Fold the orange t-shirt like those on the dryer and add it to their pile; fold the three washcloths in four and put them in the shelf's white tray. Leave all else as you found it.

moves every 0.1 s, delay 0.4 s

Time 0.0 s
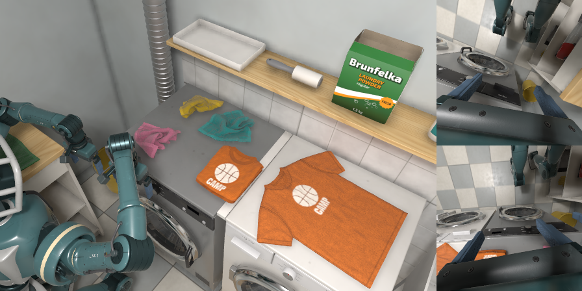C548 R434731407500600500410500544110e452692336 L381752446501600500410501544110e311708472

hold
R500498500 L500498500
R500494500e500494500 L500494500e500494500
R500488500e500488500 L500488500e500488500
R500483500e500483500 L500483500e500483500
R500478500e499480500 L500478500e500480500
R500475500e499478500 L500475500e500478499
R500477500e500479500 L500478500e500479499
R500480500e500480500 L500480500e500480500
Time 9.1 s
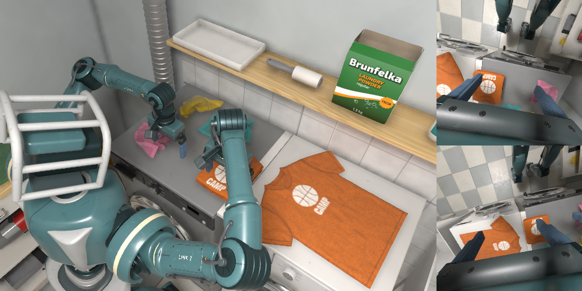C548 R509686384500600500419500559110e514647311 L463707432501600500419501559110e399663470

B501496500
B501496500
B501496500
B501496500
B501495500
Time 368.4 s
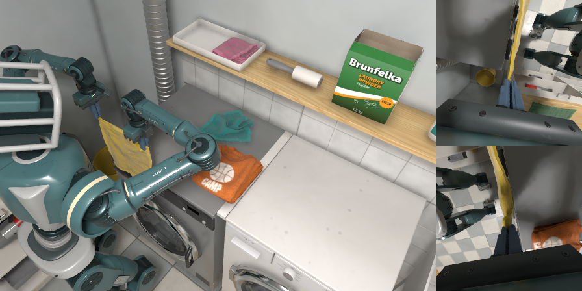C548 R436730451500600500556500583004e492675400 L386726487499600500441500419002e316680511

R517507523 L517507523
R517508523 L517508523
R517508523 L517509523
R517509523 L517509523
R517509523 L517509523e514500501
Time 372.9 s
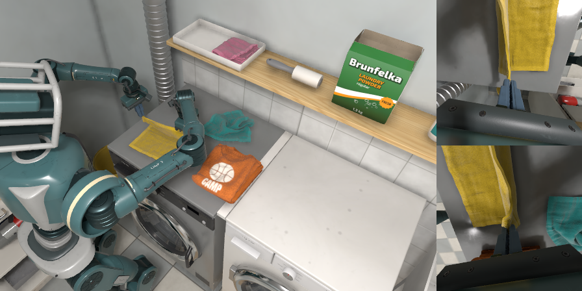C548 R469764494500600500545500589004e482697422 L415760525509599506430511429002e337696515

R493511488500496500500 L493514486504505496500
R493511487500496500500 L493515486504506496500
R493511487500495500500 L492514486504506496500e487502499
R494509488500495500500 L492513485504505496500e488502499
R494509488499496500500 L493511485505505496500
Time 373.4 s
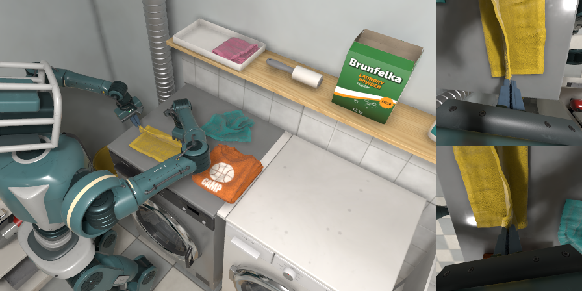C548 R466770489500600500539500592004e485700418 L411767518517598512425521437002e329699515

R494508489499496500500 L493511485504505496500
R494507490500496500500e503499495 L493510486504504496500
R495505492e503498495 L495507490503503497500
R497504495500499500500 L496505493
L498503497501501500500
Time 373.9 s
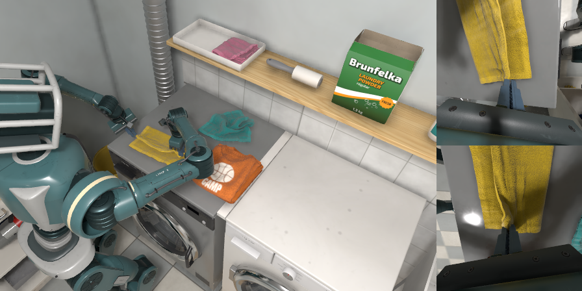C548 R463775482500600500531500595004e488702414 L408774510526595518421531447002e322702514

R500500500500499500500
hold
hold
R499500498 L500500499
R498500497 L499500497500500499500
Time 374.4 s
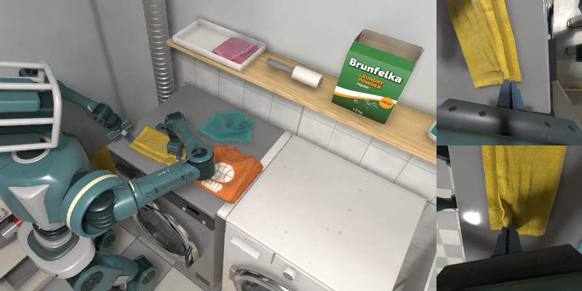C548 R461778478500600500528500596004e489702412 L405778505531593521420537453002e319704514

R497500495 L497500494
R495500493500499500500 L495500493501501499500
R495501491500498500500 L495501492
R495501491 L495502491501501499500
R496503493500499500500 L496503493502501499500
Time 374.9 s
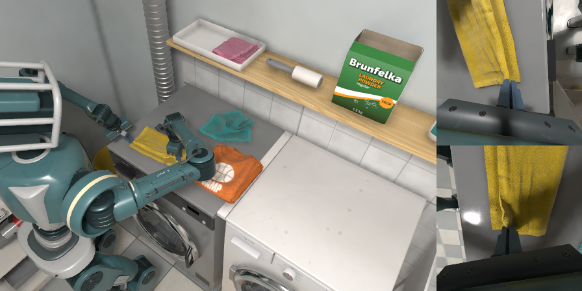C548 R460778477500600500527500596004e489702412 L405778504531593521420538453002e319704514

R497505495500498500500 L497505494502502499500
R499508498 L498506497
R501509501 L499506500
R501507503 L500504501
R501504503 L501502500
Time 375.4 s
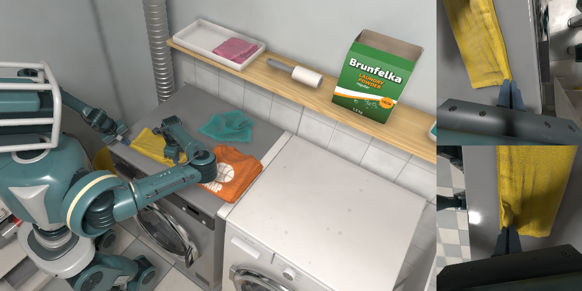C548 R458778474500600500525500597004e491702409 L402779500533592523420540455002e317706513

L501501500
hold
hold
R502500499
R503500499
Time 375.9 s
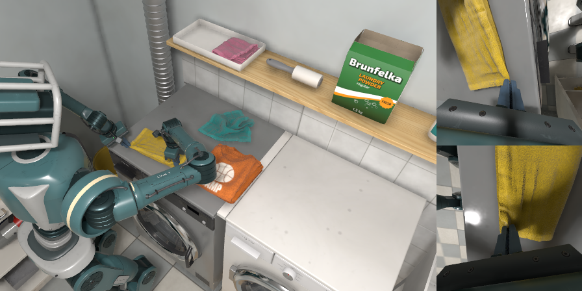C548 R458782474500600500524500597004e490704410 L402781500534591523420541456002e317707513

R503500499
R503500500
R502500500
hold
hold
R500500500500500500522 L500500500500500500520
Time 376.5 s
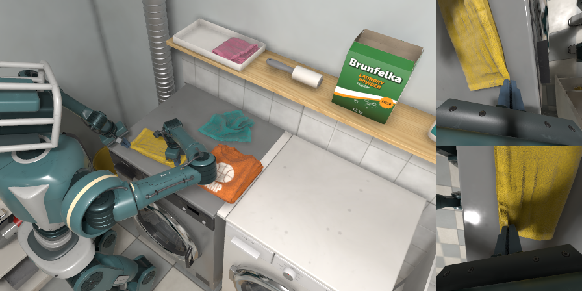C548 R459782473500600500524500597004e490704409 L402781500534591523420541456002e317707513

hold
hold
hold
hold
hold
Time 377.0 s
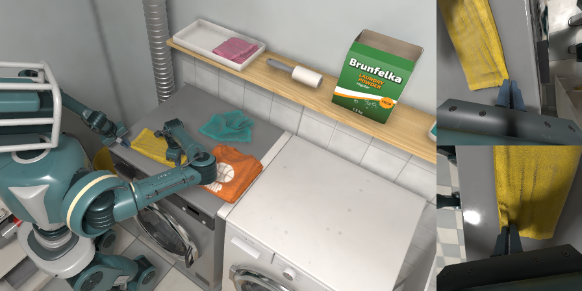C548 R459782473500600500524500597010e491704409 L402781500534591523420541456009e317707513

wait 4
R500495500 L498496499500499500500
R500489499 L496491498499498500500
R500482498 L495484498499497499500
R500477497 L495479498498495498500
R500478497500502500500 L497482498497489497500
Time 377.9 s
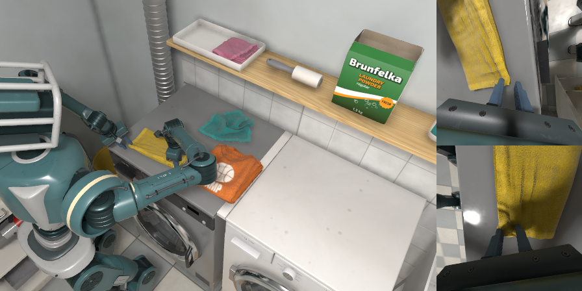C548 R459782473500600500524500597026e491704409 L402781500534591523420541456022e317707513

R501483496500504500500 L500487499497485496500
R501486495500505500500 L502490500497483495500
R501486494500505500500 L503491499497483495500
R501486492500505500500 L504490498497483495500
R502486491500505500500 L505490499497483495500
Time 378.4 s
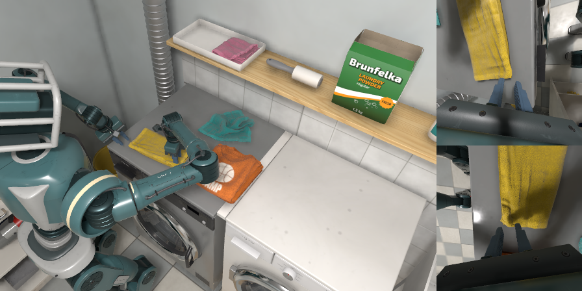C548 R459772472500600500526500596026e492699407 L400772499534591524428542445022e314704512

R502486490500504500500 L507491499497483495500
R502487488500504500500 L508491499497483494500
R502488487500505500500 L508491499497483494500e511499503
R502487486499505500500e504490489 L509490498496483495500
R503488485499505500500 L511490498496483495500
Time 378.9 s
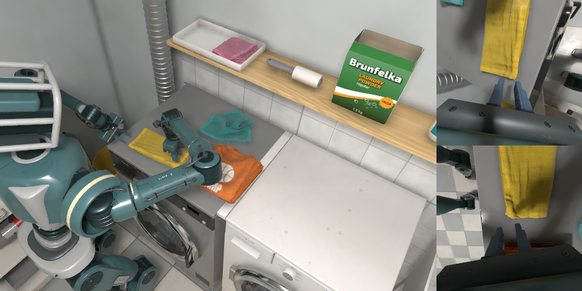C548 R460764468500600501535499594026e494695403 L402767498534589530454544423022e316706513

R503488484500505500500 L512491499497483495500
R503489482500505500500 L512492499497483495500
R504488482500504500500 L513492498497483495500
R503489482500504500500 L513492499497484495500
R503491483500504500500 L513492500498485495500
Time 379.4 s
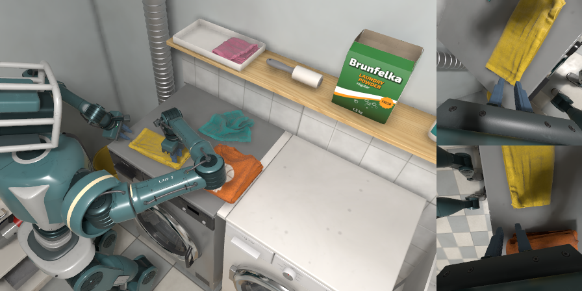C548 R461758462500600500543500591026e497691397 L407762498533588534483542411022e323706514

R502494487500503500500 L510495499498489497500
R502496491499502500500 L508497500499493498500
R501498496 L504499500499497499500
hold
L500500500500500500500
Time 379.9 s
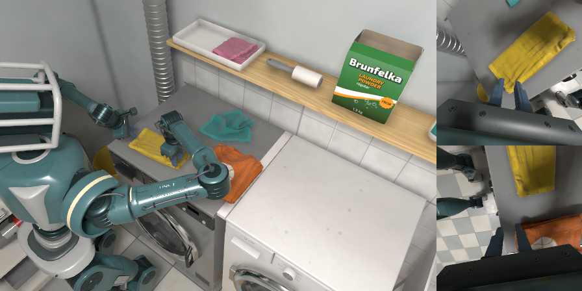C548 R463751451500600501550499586026e500688387 L414757497530587540517536408022e333708514

R500500500
L500500500500500499540
L502501499500498498540
L505503498499495497540
L510506497499492494534
L514508496498489491500
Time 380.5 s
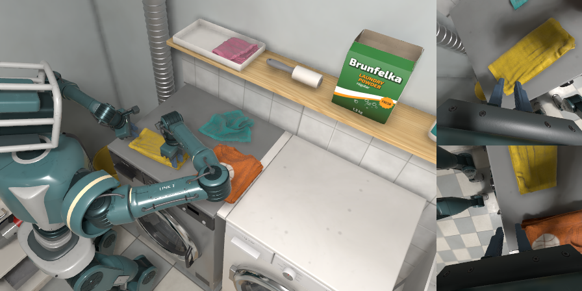C548 R463751450500600500552500586026e500688385 L416757497529587540522535409022e336709514

L515510495498487490500
L516510496498486489500
L515511497497486488500
L514511497497486488500
L514512498498485489500
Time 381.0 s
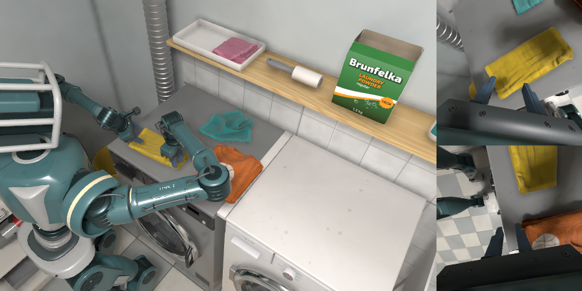C548 R463751450501600500552500586026e500688385 L420759495532585542535531412061e339712513

L513512499498485489500
L512513500497486489500
L511513501498486489500e507514493
L511514502499487490500e509513492
L511516503500488492500e512508493
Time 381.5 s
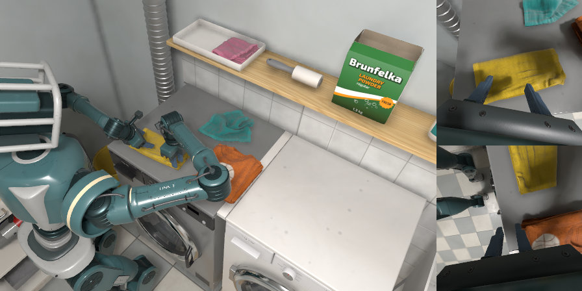C548 R463751450501600500551500586026e500688385 L428766494537579548563517424068e346722510

L510519504501490495500e515502495
L509519505502492497500e517498496
L507514504502495499500e514497497
L505509503502497499500e509497499
L502505502
